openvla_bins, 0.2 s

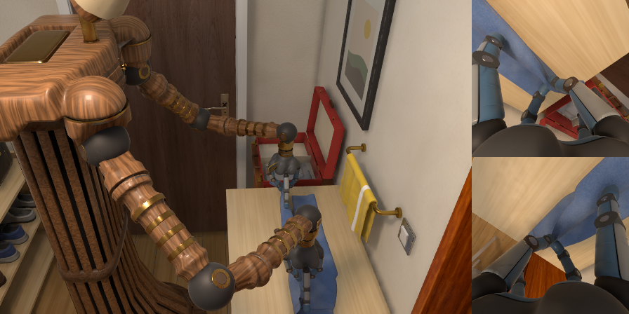R 222 415 1402, 1 81 58, 100 -3 3, 0, tips 0 -2 177, 124 0 174, 0 18 176, -123 0 175. L 204 133 1777, 1 82 58, -100 3 -3, 0, tips 0 6 180, 116 0 177, 0 -13 177, -115 0 177. Base. Camera 1341, -1 -81 -58

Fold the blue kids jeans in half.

130 129 129 128 127 130 0 128 128 128 128 128 128 128 128 128 128 128 128 131 130 130 128 128 128 0 128 128 128 128 128 128 128 128 128 128 128 128 128 128 128
